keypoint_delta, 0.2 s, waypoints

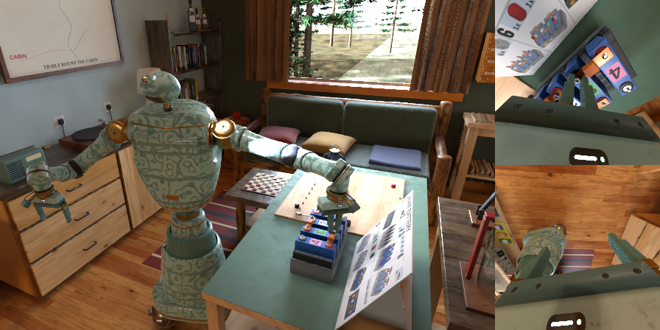R -815 754 1164, 1 100 9, -98 0 17, 110. L 274 656 917, 0 100 1, -99 0 -15, 12. Base. Camera 802, -1 41 91, 100 2 0

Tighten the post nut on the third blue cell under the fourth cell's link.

R500500500500500499500500499 L500500499488501499512501503 B500500500
